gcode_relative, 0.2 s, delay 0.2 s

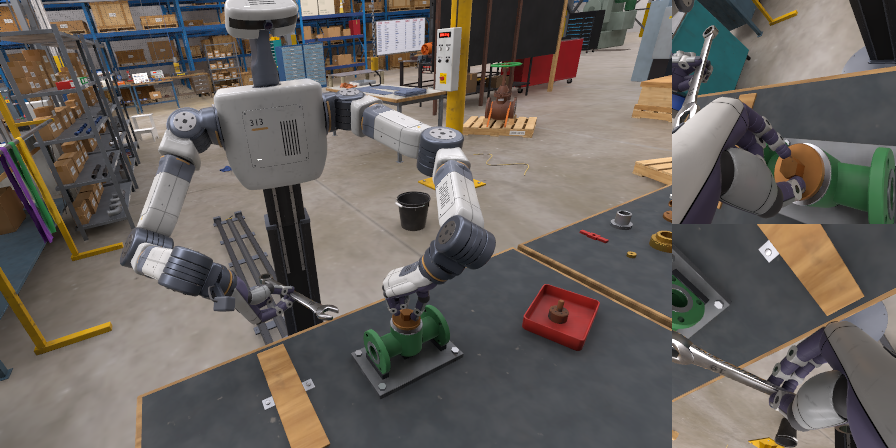R 502 -52 1027, -40 90 -18, 6 -17 -98, 0, tips 14 39 124, 24 53 125, 6 54 125, -10 43 56, -22 42 51. L 594 171 988, 0 0 -100, 66 75 0, 11, tips 16 -29 124, 16 -65 125, 7 -45 63, -10 -43 56, -22 -41 51. Base. Camera 1121 -59 1492, -87 17 -45, 24 97 -9

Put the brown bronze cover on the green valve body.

T2 G91 G1 X-0.6 Y0.2 Z-0.1 A0.0 B-0.3 C22.3 S12.5
